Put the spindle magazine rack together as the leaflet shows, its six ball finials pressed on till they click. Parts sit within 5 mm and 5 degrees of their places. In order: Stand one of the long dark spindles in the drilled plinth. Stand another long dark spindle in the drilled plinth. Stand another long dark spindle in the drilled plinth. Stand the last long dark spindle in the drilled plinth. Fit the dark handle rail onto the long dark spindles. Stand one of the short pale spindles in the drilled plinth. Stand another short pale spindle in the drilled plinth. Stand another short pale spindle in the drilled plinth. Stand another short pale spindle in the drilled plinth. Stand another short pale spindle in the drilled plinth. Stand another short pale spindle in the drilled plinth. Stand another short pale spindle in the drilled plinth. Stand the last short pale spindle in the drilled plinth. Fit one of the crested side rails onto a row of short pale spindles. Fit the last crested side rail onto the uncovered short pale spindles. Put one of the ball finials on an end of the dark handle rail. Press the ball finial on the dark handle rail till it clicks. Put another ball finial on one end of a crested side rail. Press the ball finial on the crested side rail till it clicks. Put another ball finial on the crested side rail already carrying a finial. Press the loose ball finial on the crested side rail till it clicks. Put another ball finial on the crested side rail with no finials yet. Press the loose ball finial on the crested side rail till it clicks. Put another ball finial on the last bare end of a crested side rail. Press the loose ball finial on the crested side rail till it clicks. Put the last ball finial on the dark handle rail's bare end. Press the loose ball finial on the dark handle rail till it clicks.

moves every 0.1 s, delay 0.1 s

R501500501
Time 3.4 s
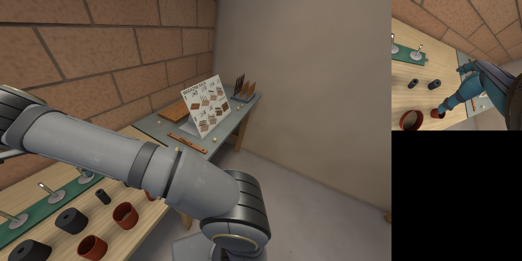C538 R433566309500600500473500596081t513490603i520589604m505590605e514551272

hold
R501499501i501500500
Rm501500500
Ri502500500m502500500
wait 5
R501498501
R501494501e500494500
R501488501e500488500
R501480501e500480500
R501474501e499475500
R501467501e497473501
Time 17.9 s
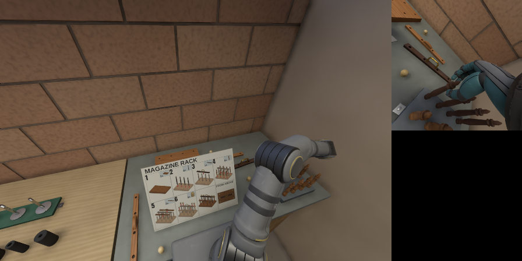C538 R608640363499600505472495596024t513521604i520558605m505558605e551570305

Rt500503500i500498500m500498500
Rt499500500i500500501
Rt500501500
R499500501t500505499i499497499m500497499
Rt500503500i500494499m500495500
Rt500503500i500495500
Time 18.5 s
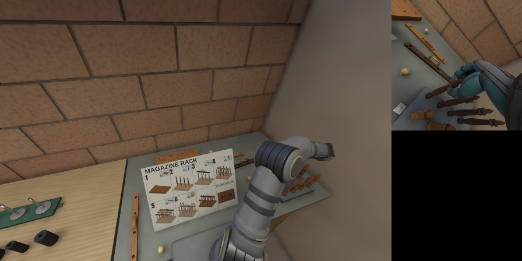C538 R608641363499600505472495596016t513526604i520555605m505554605e552571305

Rt500498501m500496501
R500500500t500502500i500501500m500501500
Rt501507498i499500499m500499499
Rm500500499
Ri500497499m500497499
Rt500504499
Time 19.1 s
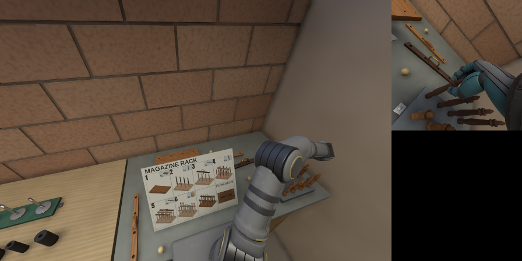C538 R608641363499600505472495596012t513528604i520554605m505552605e552571305

Ri500496499
hold
hold
R500488501e497499501
R500476501
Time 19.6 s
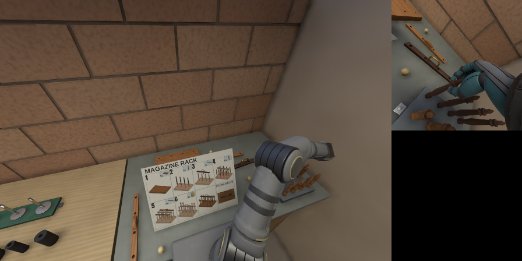C538 R608641363499600505472495596012t513528604i520553605m505551605e552571305

R500465501
R499460500
R494456501
R487454502
R470456505
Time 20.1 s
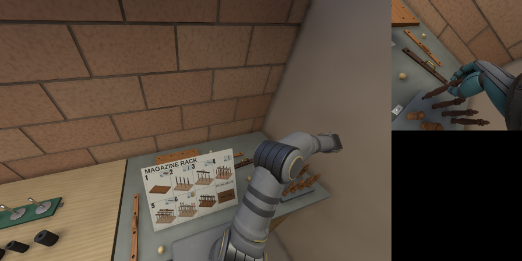C538 R607627363499600505472495596012t513528604i520553605m505551605e549567302

R453460508
R438468510
R431474511t500505499
R428480512t500506499m500497499
R426484512t500507498i499496499
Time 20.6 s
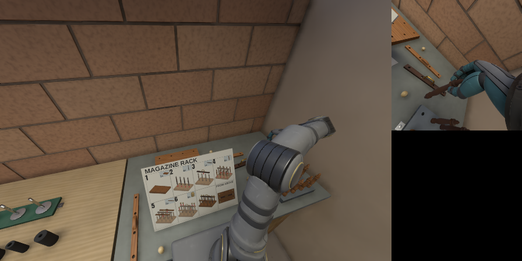C538 R590614366499600505472495596012t513528604i520553605m505551605e539560293

R425487512
R424488511m500496499
R424489511t501507498
R424490510
R424492510
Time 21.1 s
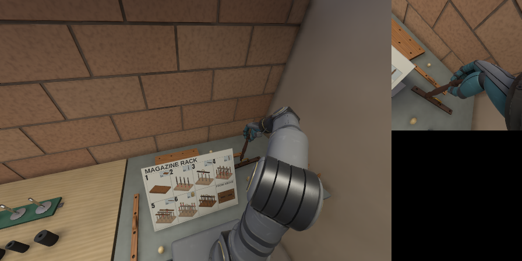C538 R561609371499600505472495596011t513528604i520553605m505551605e533555277

R424493510
R424494510
R424495510
R424496509
R424497508
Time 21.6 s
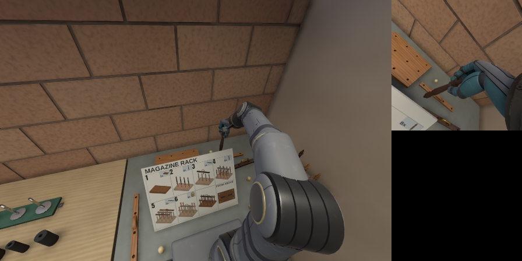C538 R528606375499600505472495596011t513528604i520553605m505551605e532555271

R424499507
R424500507
R424503506
R423504505
R423506504
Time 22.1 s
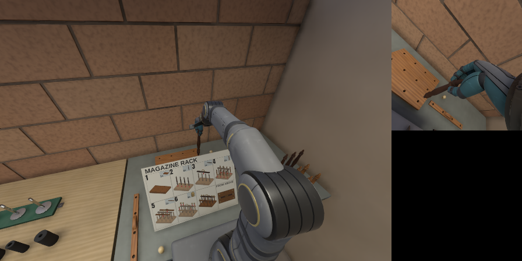C538 R501606378499600505472495596011t513528604i520553605m505551605e528555275

R424507504
R425509504
R425511503
R425514503
R427518502
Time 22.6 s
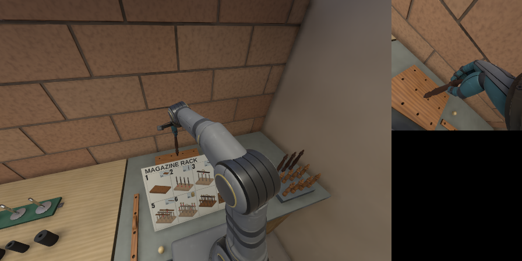C538 R468609379499600504472495596011t513528604i520553605m505551605e517558287

R433526502t500506498m500497498
R442534502t500507498
R460539501
R478540501e480511507
R492538500t501506498
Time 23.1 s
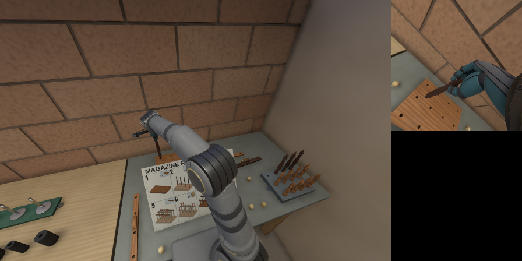C538 R445621380499600505472495596011t513528604i520553605m505551605e506565295

R499535500t501505499i499497500
R501526500m500498500
R501517501
R501509500m500498499
hold
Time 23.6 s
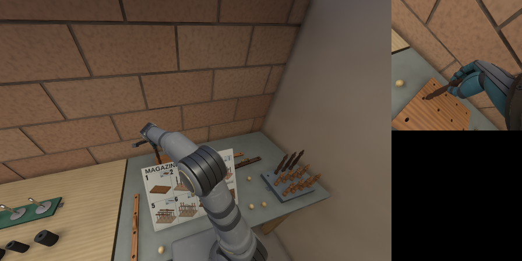C538 R444632380499600505472495596012t513528604i520553606m506551605e503566295

R501502500
hold
hold
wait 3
R502499501
hold
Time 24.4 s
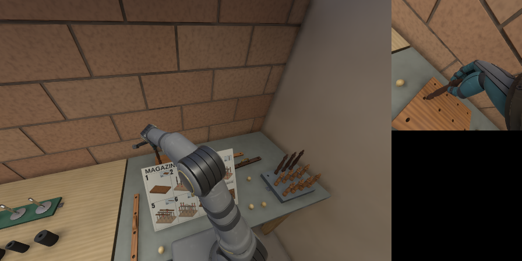C538 R443633380499600505472495596012t513528604i520553606m506551605e503567295

hold
R502500500
hold
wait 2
R496501498
R493503496
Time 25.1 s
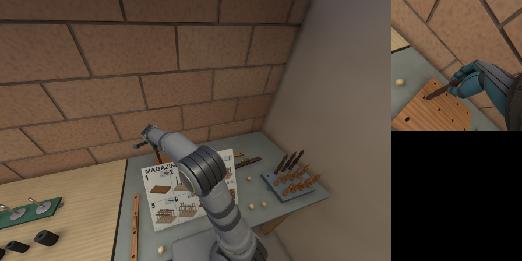C538 R444633380499600505472495596012t513528604i520553606m506551605e503566295

R493505496
R496507497
R499507499
R500507500
R501505501
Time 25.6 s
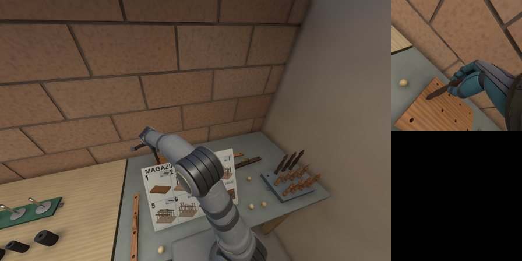C538 R442636378499600505472495596012t513528604i520553606m506551605e502567295

hold
Rt500506498i500496498m500499500
Rt500507498m500499500
R501501500i500495498m500498500
hold
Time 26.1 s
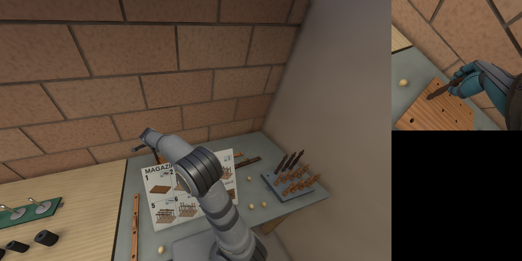C538 R442636379499600505472495596011t513528604i520553605m506551605e501567295

R501501500i499495499
R501502501t501507498
hold
R501502501
hold
Rt501505499m500499500
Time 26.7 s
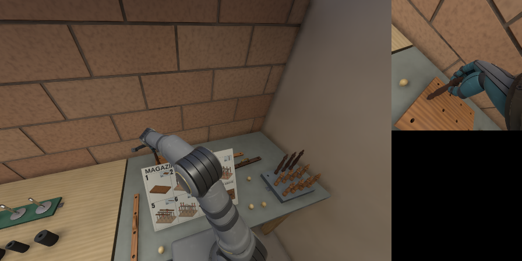C538 R442637379499600505472495596009t512530604i520552605m506550605e501568295

Ri500498500m500499500
hold
R501500500i499497499m500498499
R503504501t501504499i499496499
R506508502t500503499i499497499
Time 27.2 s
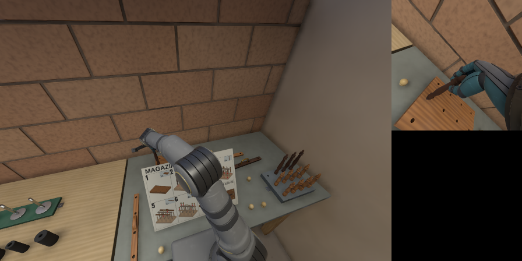C538 R442637379499600505472495596006t513531604i520551605m506548604e501567295

R508512503t500501500i500499500m500501501
R509513503t500499500i500501500m500502501
R507510502t500498500i500502500m500503500
Rt500498500i500502500m500503500
Rt501497500i500503500m500503500
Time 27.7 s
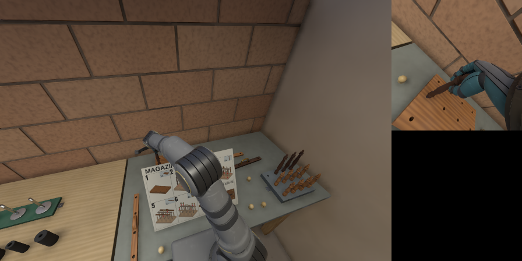C538 R444641379499600505472495596008t512530604i520553605m506549605e501568296

Rt501494500i500506500m500507500
R501500500t500492501i500506500m500508501
Rt500493501i500504500
Rt500504501i500495500m500496501
Rt500506500i500495500m500495500
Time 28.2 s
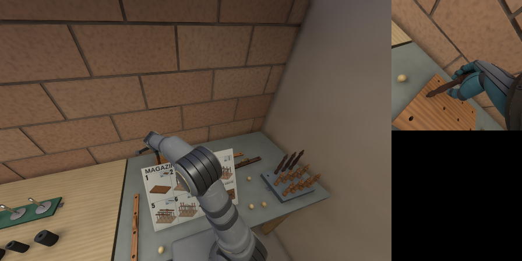C538 R444642379499600505472495596024t512522604i520559605m506558605e501568296

Ri500494500m500494500
Rt500504500i500494500m500495500
Rt500501500i500499500m500499500
Rt501506498i500497499m500497498
Rt501509497i499496498m500496498
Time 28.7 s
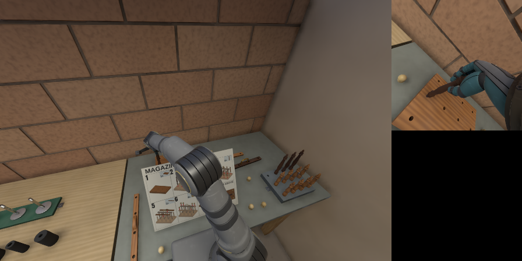C538 R444642379499600505472495596010t513528605i520552606m506551606e501568296

hold
Ri499496499
hold
hold
R501495501
